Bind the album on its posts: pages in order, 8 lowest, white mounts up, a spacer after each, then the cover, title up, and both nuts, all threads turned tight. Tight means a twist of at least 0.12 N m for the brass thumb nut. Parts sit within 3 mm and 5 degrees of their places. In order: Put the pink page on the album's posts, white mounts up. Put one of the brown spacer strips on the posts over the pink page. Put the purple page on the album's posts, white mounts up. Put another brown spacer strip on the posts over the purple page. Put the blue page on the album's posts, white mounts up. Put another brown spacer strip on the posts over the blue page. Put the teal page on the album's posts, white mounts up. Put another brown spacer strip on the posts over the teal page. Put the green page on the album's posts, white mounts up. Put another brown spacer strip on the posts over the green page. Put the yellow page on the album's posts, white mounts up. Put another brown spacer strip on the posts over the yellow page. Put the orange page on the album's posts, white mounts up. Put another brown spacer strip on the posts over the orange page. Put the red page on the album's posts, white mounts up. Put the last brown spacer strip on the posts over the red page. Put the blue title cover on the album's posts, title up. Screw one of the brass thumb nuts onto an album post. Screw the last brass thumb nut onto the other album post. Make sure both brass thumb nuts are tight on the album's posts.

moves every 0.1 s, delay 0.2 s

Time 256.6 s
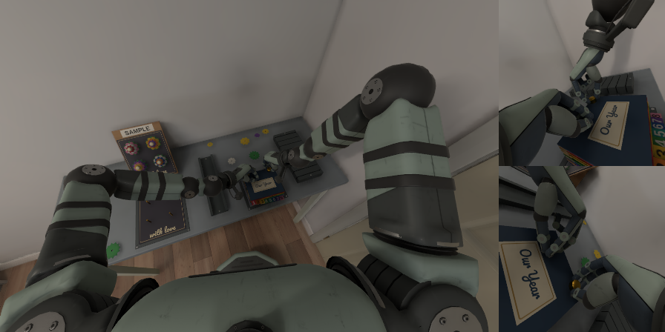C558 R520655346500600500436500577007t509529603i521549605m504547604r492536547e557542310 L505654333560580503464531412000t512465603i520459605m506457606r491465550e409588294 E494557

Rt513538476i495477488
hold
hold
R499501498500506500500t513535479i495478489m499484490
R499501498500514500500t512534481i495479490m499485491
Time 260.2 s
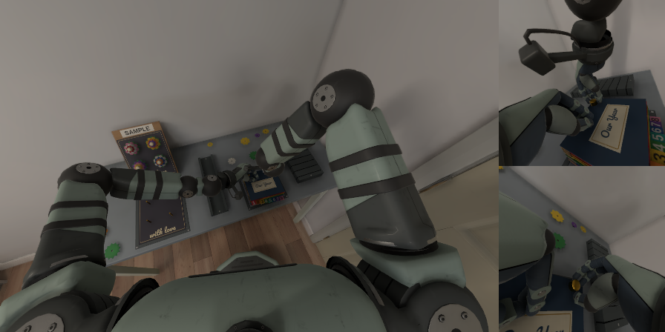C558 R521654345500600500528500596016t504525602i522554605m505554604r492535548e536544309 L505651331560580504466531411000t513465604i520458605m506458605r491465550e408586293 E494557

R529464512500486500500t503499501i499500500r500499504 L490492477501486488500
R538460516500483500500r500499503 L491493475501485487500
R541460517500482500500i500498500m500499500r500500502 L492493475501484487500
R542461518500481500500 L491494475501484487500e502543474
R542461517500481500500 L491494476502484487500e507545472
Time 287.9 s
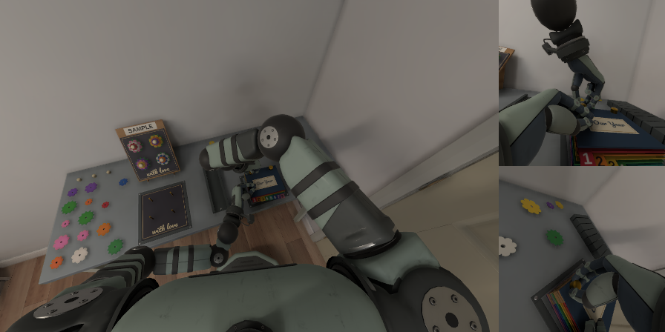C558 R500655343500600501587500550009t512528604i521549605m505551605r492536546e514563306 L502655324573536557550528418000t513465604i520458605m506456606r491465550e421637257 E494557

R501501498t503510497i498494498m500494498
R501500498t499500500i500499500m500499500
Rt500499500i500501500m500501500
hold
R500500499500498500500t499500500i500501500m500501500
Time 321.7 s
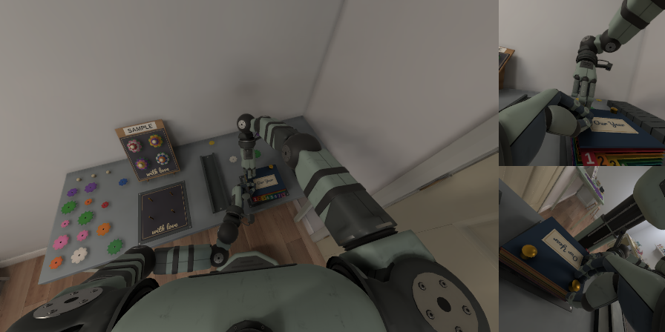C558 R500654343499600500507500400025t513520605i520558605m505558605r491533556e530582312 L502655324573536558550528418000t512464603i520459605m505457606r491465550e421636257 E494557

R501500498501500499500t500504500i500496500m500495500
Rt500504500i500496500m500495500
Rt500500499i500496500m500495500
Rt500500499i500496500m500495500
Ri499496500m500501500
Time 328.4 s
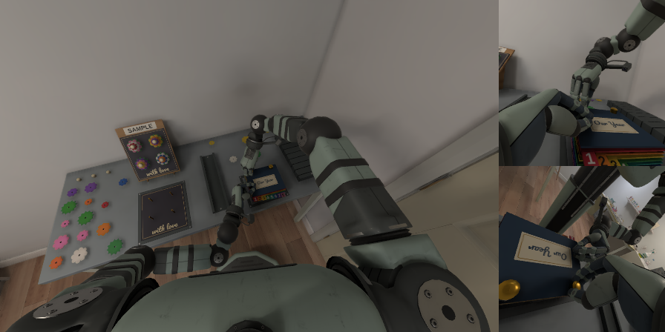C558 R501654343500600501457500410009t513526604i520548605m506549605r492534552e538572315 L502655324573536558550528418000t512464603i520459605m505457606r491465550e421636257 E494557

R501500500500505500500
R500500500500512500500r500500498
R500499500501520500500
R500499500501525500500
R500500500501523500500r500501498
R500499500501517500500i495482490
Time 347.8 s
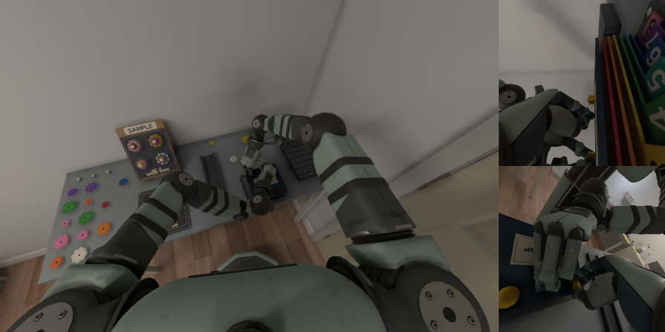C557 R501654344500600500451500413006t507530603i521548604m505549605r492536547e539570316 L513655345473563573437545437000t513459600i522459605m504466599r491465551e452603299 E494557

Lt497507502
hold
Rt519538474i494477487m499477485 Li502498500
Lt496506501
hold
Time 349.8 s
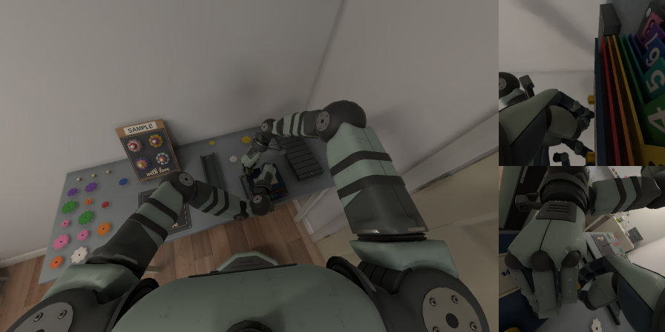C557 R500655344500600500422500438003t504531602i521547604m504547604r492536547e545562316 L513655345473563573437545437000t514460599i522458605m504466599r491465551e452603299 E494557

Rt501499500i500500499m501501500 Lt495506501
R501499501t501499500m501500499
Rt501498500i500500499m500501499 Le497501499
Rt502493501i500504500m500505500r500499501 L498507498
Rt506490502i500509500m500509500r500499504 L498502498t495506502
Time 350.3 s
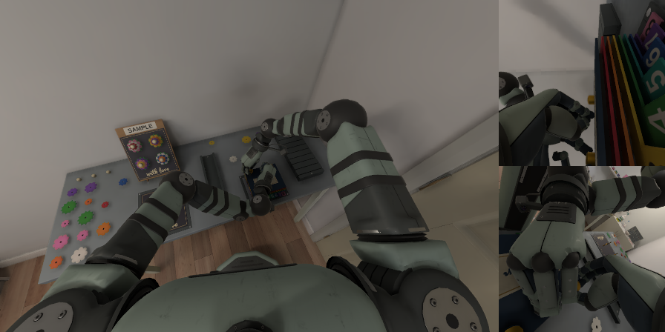C557 R501654344500600500422500438010t503528602i521551605m505551605r492536547e545562316 L513655345473563573437545437000t514461599i522458605m504467599r491465551e451603299 E494557

R500499500t507491502i500511500m500512500r500499504 L499495497i503498501m498491506e497491504
R500493499t506495501i498508500m500506500r500499505 L500487493t494513503i503492502m499485507r500501501e501480508
R501484498t504499501i499501501m500501500r500499504 L500479487t494525503i504482502m498474507r500501503e505473509
R505470500t502497500i499501500m500501500r500499504 L499475479t495531502i501477502m499470503r500501504e511465509
R511460504t501494500i500504500m500505500 L496475474t499523501i498480501m500477500r500500504
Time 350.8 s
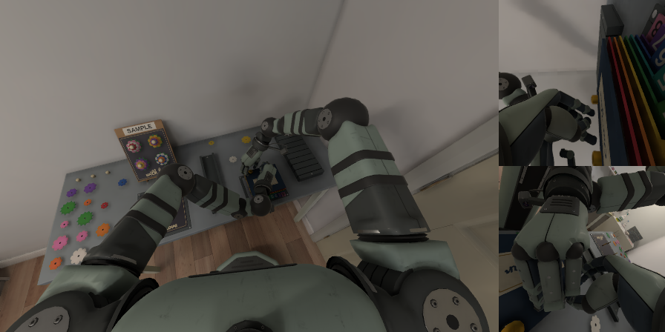C558 R501653344500600500422500438031t511518604i520562605m505562605r492534552e545561314 L513652342472563572436544437000t511467601i525453607m503457604r491466551e452597300 E494557

R521456512t501491500i500509500m500509500 L494478472t501512500i497489499m501487499
R531459518t501489500i500511500m500510500 L492481472500500500500t502503501i498489499m502495500r500500501e515462503
R538466523t501489500i500510500m500510500 L491484472t502500501i498492499m502499500e508468501
R539473524t500492500 L489485471t502499501i499493498e505473500
R534480520 L488486469t502498501i499496498e503478498
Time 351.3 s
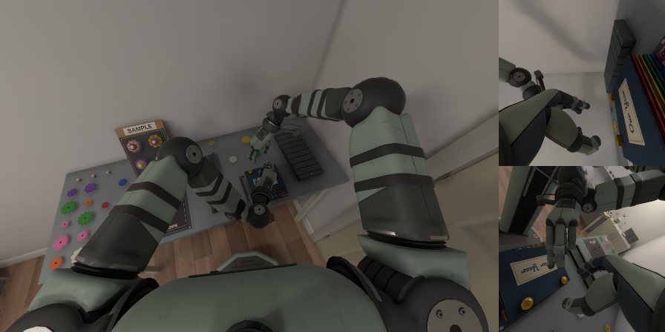C558 R511633350500600500421500438050t513509604i520571605m505571605r492534555e552549312 L510641330472563572436544437049t509493603i523434609m504430605r491466556e461576303 E494557

R526486515 L487486470i499498498m500501500e498483499
R514493507 L489489474i499501498e495490499
R504497501 L492493482t501499500e495497501
L495496490e495500501
Lt501499500i499501499m501500500
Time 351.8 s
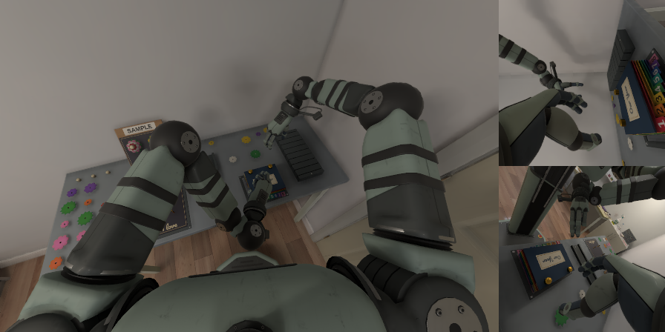C558 R525625358500600500422500438061t512502604i520576605m505576605r492534555e561551312 L504634316472563572436543437048t511491604i521430606m505431605r491466555e463564303 E494557

hold
hold
hold
L499500499
R498499497
R497499497
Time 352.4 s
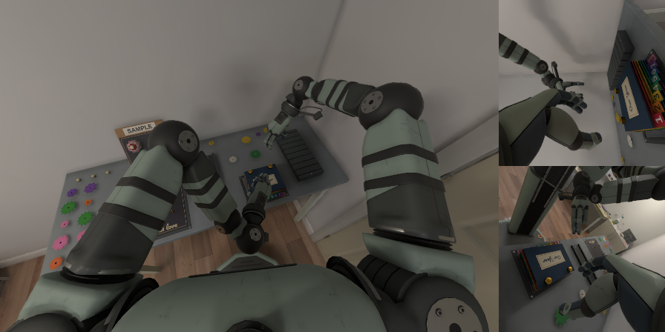C558 R525625358500600500422500438061t512502604i520576605m505576605r492534555e561551312 L503634315472563572436543437047t512490604i520432605m506431605r491466555e462564303 E494557

hold
hold
hold
hold
hold
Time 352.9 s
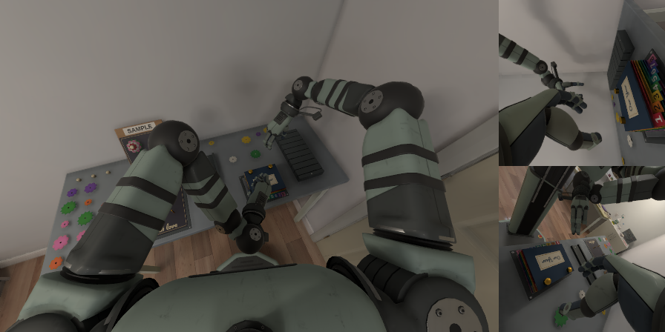C558 R524625358500600500422500438061t512502604i520576605m505576605r492534555e561551312 L503634315472563572436543437047t512490604i520432605m506431605r491466555e462564303 E494557

hold
hold
hold
hold
hold
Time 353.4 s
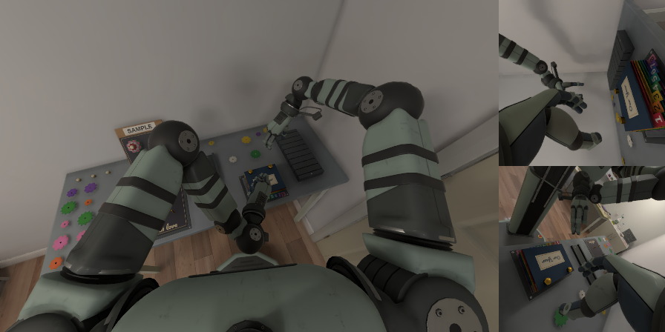C558 R524625358500600500422500438061t512502604i520576605m505576605r492534555e561551312 L503634315472563572436543437047t512490604i520432605m506431605r491466555e462564303 E494557

done
